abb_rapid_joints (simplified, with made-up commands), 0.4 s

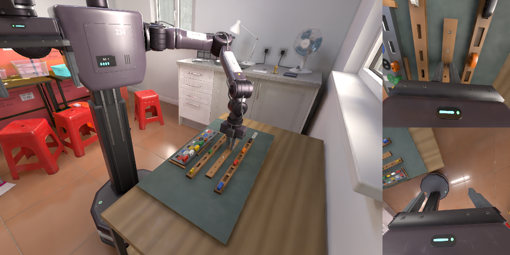R joints -9 138 37 123 -74 49 151, 373 -239 421, 0 0 -100, 0 -100 0, 110. L joints 85 58 -116 88 -60 -1 45, 468 358 41, 0 0 -100, 97 26 0, 14. Torso joints 731. Base. Camera 841 -242 536, -64 58 -50, 66 75 3
T_ROB_R: MoveAbsJ [-9.4,137.8,36.9,123.5,-73.8,49.2,151.3], v10, fine, tool0;
T_ROB_R: g_MoveTo 110.0;
T_ROB_L: MoveAbsJ [85.3,57.8,-115.7,87.7,-60.1,-1.2,45.2], v10, fine, tool0;
T_ROB_L: g_MoveTo 14.1;
Set_torso [730.9];
Set_base [0.0,0.0,0.0];

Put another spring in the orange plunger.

T_ROB_R: MoveAbsJ [-9.4,137.9,36.9,123.5,-73.8,49.2,151.3], v10, fine, tool0;
T_ROB_L: MoveAbsJ [85.3,58.0,-115.7,88.2,-59.9,-1.8,45.4], v10, fine, tool0;
T_ROB_L: g_MoveTo 10.1;
Set_base [-0.2,0.0,0.0];
